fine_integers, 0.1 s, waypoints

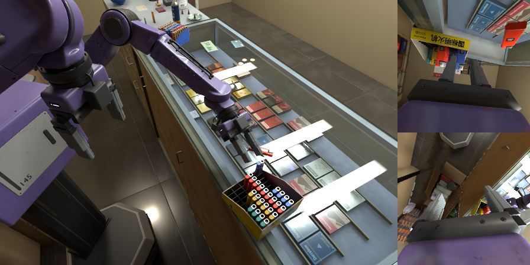R 423 15 301, 0 0 -100, 0 100 0, 94. L 703 225 69, 67 -50 -55, 59 81 -2, 35. Camera 713 -196 610, -26 63 -74, 94 33 -5
42310,1492,30079,10,-31412,13,9400,70296,22536,6867,6677,20691,-3866,3497

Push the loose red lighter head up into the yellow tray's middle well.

42372,1364,30069,7,-31414,-3,9400,70461,23872,7023,5937,22066,-3392,3497
